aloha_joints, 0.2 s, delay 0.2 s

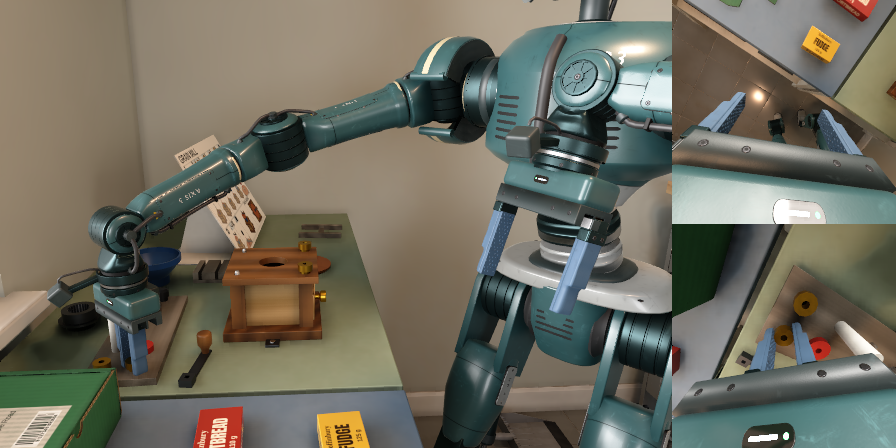R joints 73 33 -94 36 -88 71 -3, 592 -387 25, 0 0 -100, 10 -100 0, 24. L joints 88 40 -84 136 -105 89 75, 351 93 232, 30 -11 -95, -34 -94 0, 102. Torso joints 438. Base. Camera 845 333 444, -66 -70 -28, -73 68 0
[1.542, 0.703, -1.474, 2.374, -1.839, 1.561, 1.310, 0.92, 1.270, 0.579, -1.632, 0.629, -1.536, 1.235, -0.046, 0.22, 0.438, 0.000, 0.000, 0.000]

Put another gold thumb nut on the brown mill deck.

[1.543, 0.704, -1.474, 2.375, -1.839, 1.561, 1.311, 0.92, 1.286, 0.597, -1.634, 0.663, -1.539, 1.248, -0.033, 0.14, 0.438, 0.000, 0.000, 0.000]
